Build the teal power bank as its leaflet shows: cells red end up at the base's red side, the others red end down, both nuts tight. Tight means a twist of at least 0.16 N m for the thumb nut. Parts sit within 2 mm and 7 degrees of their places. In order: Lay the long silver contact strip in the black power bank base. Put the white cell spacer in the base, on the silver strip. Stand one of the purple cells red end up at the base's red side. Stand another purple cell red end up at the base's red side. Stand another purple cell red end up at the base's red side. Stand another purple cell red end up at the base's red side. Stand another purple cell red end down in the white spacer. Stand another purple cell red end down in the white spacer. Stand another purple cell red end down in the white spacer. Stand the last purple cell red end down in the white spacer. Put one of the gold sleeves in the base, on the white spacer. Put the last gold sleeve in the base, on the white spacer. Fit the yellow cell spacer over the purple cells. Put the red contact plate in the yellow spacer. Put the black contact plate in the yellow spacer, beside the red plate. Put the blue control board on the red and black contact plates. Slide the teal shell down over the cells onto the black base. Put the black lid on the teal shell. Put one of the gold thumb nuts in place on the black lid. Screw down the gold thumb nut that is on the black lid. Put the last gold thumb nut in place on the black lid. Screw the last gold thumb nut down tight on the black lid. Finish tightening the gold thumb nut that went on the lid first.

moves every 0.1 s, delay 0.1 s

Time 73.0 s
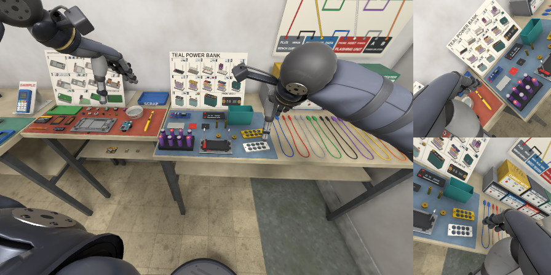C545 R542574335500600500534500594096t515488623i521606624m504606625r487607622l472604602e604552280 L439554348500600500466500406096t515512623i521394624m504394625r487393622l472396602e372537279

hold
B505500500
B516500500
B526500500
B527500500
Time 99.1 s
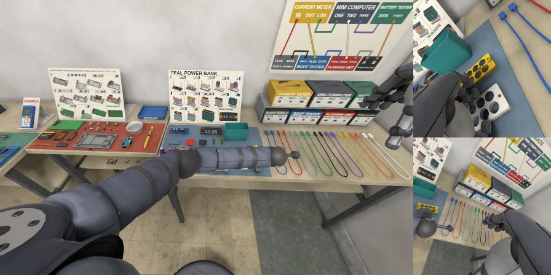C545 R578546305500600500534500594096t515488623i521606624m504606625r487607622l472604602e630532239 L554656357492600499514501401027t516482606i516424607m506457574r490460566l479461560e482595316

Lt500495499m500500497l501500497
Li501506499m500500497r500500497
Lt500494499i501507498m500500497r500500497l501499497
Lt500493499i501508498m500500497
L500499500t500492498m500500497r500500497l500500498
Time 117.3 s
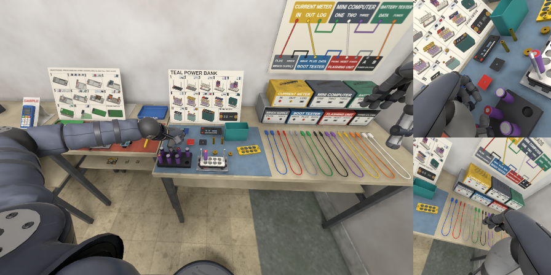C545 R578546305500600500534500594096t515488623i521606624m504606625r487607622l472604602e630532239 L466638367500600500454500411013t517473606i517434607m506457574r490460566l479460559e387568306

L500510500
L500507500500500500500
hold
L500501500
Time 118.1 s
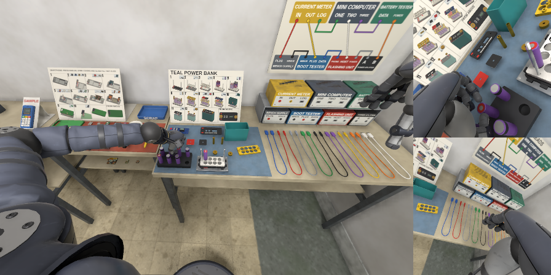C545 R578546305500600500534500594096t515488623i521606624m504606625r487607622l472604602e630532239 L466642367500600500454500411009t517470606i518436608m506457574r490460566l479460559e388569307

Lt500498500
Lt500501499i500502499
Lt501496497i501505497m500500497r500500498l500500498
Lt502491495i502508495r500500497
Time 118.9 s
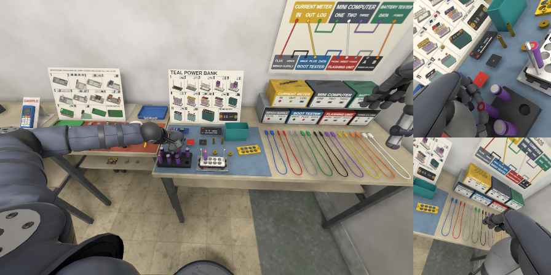C545 R578546305500600500534500594096t515488623i521606624m504606625r487607622l472604602e630532239 L466642367500600500454500411005t518468606i519439607m506457571r490460563l479460556e388569307

Lm500500497r500500497l500500498
L500498500
L500490500i502511495m500500497r500499497l500499498
L501479500
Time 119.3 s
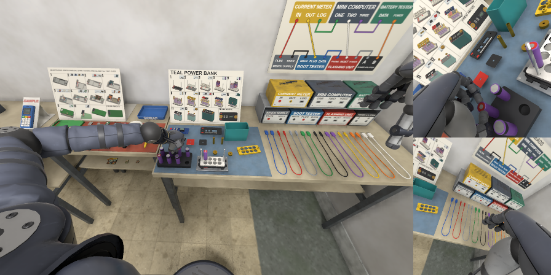C545 R578546305500600500534500594096t515488623i521606624m504606625r487607622l472604602e630532239 L466642367500600500454500411005t518468606i519439608m507456567r490460559l479460554e388569307

L504464499500499500500m500500497l500499498
L509453498500497500500m500499498r500499498l500499498
L520452496500494500500
L531458493499491500500
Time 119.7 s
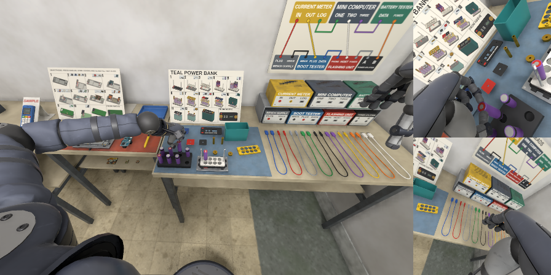C545 R578546305500600500534500594096t515488623i521606624m504606625r487607622l472604602e630532239 L468628367500600500456500410005t518468606i520439608m507456564r490459557l478459552e387565306

L541468492499486500500t501490495m500499499r499498499
L546476491500483500500e541502534
L549485490500482501500e550503536
L548493490500483501500e554504533
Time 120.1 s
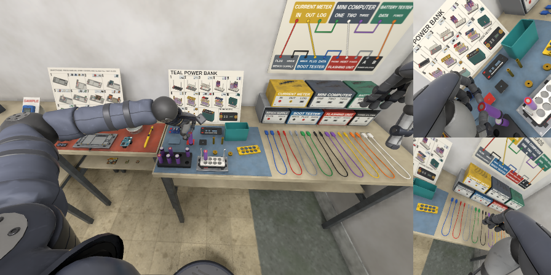C545 R578546305500600500534500594096t515488623i521606624m504606625r487607622l472604602e630532239 L484614363501600500474500403006t518468606i520439608m506455563r490457556l478458551e398565317

L540506492500486500500e548508524
L530516494500490500500
L516520496500495500500
L506516498
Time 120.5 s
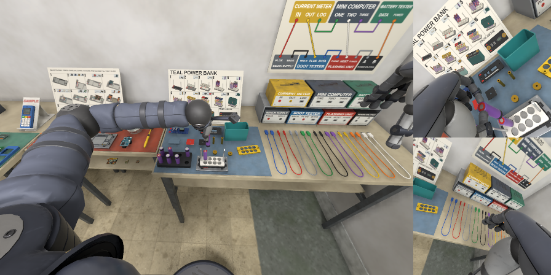C545 R578546305500600500534500594096t515488623i521606624m504606625r487607622l472604602e629532239 L500615360500600500495500400006t518468606i520439608m506455562r490457556l478458551e418568328

L501509499
L500503500500500500500
L500500500
hold
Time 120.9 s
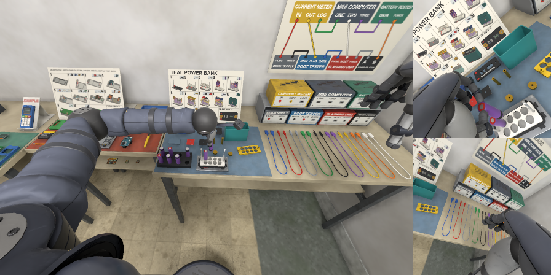C545 R578546305500600500534500594096t515488623i521606624m504606625r487607622l472604602e630532239 L503620360500600500496500400006t518468606i520439608m506455562r490457556l478458551e420570328

hold
L499502499502500500500
L499506499503500500500
L499512499
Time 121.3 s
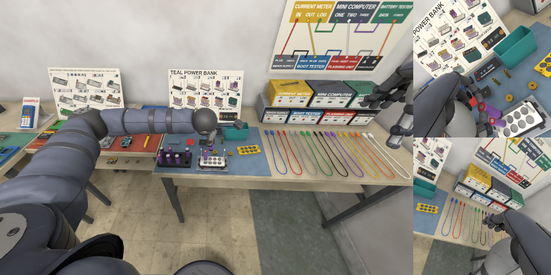C545 R578546305500600500534500594096t515488623i521606624m504606625r487607622l472604602e630532239 L502620359500600502496502400006t518468606i520439608m506455562r490457556l478458551e420571328

L499517499501500500500
L500523499
L500525500
L500520500
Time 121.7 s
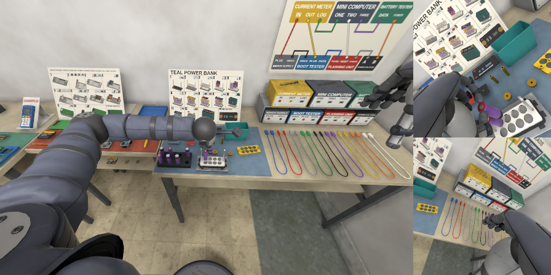C545 R578546305500600500534500594096t515488623i521606624m504606625r487607622l472604602e630532239 L502627359500600503496503400006t518468606i520439608m506455562r490457556l478458551e420574327

L500514499e500503499
hold
L500501500
hold
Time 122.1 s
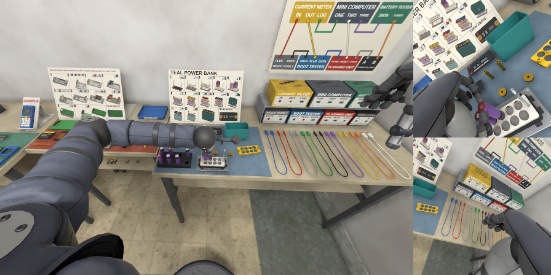C545 R578546305500600500534500594096t515488623i521606624m504606625r487607622l472604602e630532238 L502634359500600503496503400006t518468606i520439608m506455562r490457556l478458551e420577327

hold
L500503500
L499506500
L499507499t502491496i501511493
L500506500
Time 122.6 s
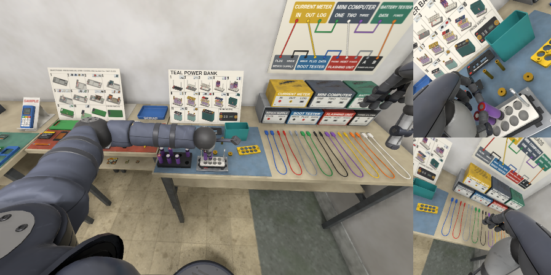C545 R578546305500600500534500594096t515488623i521606624m504606625r487607622l472604602e630532239 L502635359500600503496503400006t518468606i520439608m506455562r490457556l478458551e420577326

L500507500
L500507500
hold
hold
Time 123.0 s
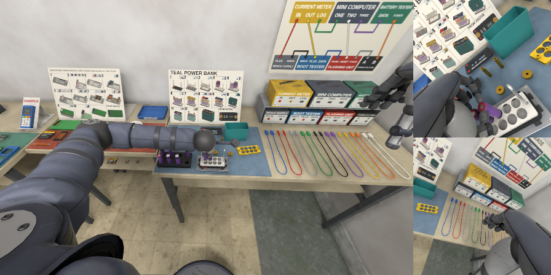C545 R578546305500600500534500594096t515488623i521606624m504606625r487607622l472604602e630532239 L502638359500600503496503400006t519468606i520440608m506455562r490457556l478458551e421579326

hold
Lt500495498i500506497
Lt499500500i500501500
Lt500502500i500499500
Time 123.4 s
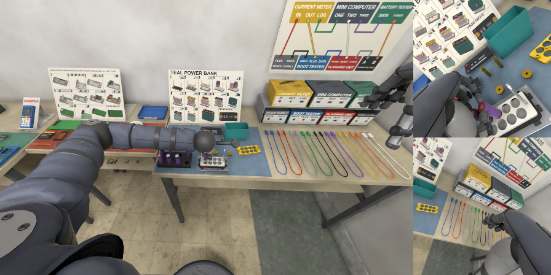C545 R578546305500600500534500594096t515488623i521606624m504606625r487607622l472604602e630532239 L502638359500600503496503400006t519468606i520439608m506455562r490457556l478458551e421579326

Lt500504501i500497500
Lt500503499i500497499
Lt500502500
Lm500501504r500501502l500501501
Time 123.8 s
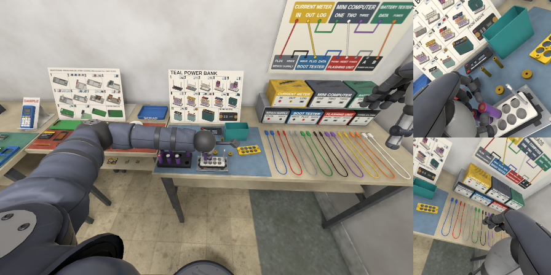C545 R578546305500600500534500594096t515488623i521606624m504606625r487607622l472604602e630532239 L502638359500600503496503400011t519472606i520436608m506455562r490457556l478458551e421579326

Li499499500m500501506r500502506l501502505
Lt499499500i498499500r500501504l500501504
Lm500500506r500503505l500501503
Lm500500506r500502504l501502503
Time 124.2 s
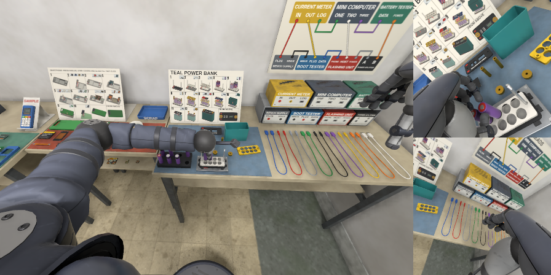C545 R578546305500600500534500594096t515488623i521606624m504606625r487607622l472604602e630532239 L502638359500600503496503400011t518471607i518435608m506456569r490459561l478460555e421579326

Lm500501505
Ll501501503
L500496499r500499502
L500487499l500499502
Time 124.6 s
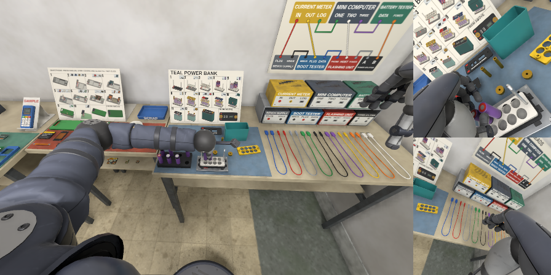C545 R578546305500600500534500594096t515488623i521606624m504606625r487607622l472604602e630532239 L502638359500600503496503400010t518471607i518435608m507457574r490461564l479462558e421579326

L496477501500501500500t500502500i500499500
L489470502500503500500r500500501
L477473504500506500500e471480493
L463484506499511500500
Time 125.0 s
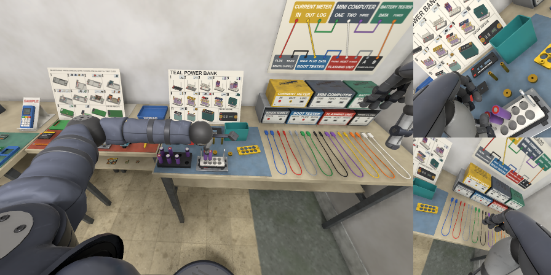C545 R578546305500600500534500594096t515488623i521606624m504606625r487607622l472604602e629532239 L499628360500600503493503400012t518472606i518434608m507457574r490460566l479461559e417575326

L453497508499515500500
L450507509499517500500
L450513509499518500500
L450516509499518500500
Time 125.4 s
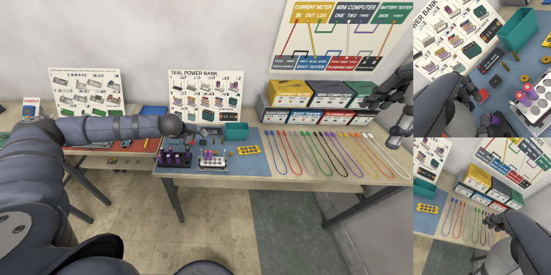C545 R578546305500600500534500594096t515488623i521606624m504606625r487607622l472604602e630532238 L480628363500600502471502404012t518473607i518434608m507457574r490460566l479461559e398569316

L453516508499516500500
L458514507499514500500
L467512506499510500500
L478508505500506500500
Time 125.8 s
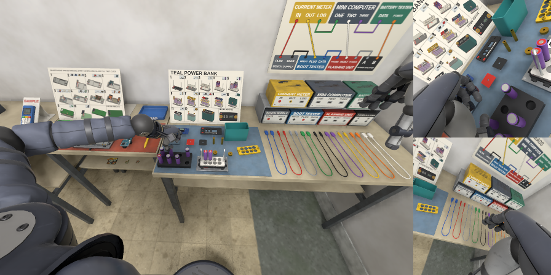C545 R578546305500600500534500594096t515488623i521606624m504606625r487607622l472604602e630532239 L460634366500600500450500413012t518473607i518434608m507457574r490460566l479461559e384564303

L488505503500503500500
hold
hold
hold
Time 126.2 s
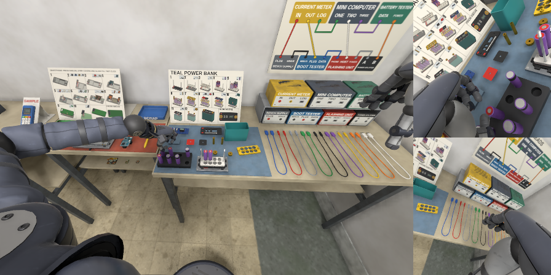C545 R578546305500600500534500594096t515488623i521606624m504606625r487607622l472604602e630532239 L456636367500600500447500415012t518473607i518434608m507457574r490460566l479461559e382563300

hold
L500505500
L500510500
L500512499500501500500
L501511499
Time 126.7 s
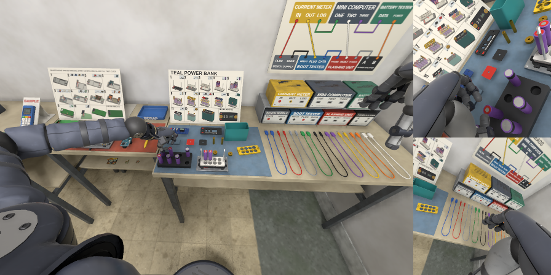C545 R578546305500600500534500594096t515488623i521606624m504606625r487607622l472604602e630532239 L456639367500600500447500415012t518473607i518434608m507457574r490460566l479461559e382564301

L501509500
L500507500
L499504500
hold
